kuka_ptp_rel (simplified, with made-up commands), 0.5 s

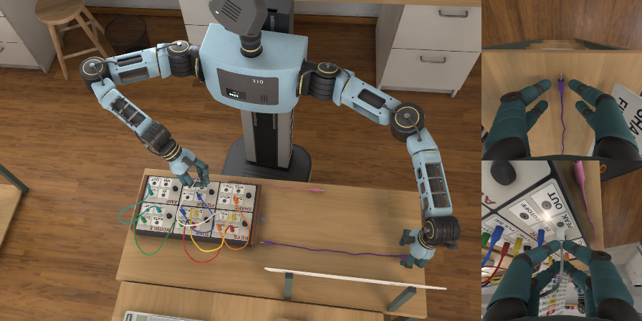R joints 102 65 -102 129 101 -50 -101, 407 -88 107, 16 57 -80, -95 31 3, 1, tips 19 -9 130, 19 9 131, -19 6 131, -19 -6 131. L joints 109 69 -125 54 -67 82 -13, 471 577 46, 1 -12 -99, 99 12 0, 24, tips 19 17 132, 19 -23 132, -19 -30 131, -19 30 131. Torso joints 646. Base. Camera 962 290 1383, -45 -19 -87, -26 96 -8

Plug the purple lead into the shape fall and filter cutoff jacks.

R: GRIP(0.0)
L: GRIP(6.1)
L: SET_thumb({thumb_x 0.0, thumb_y -9.1, thumb_z -2.1})
L: SET_index({index_x 0.0, index_y 6.1, index_z -1.1})
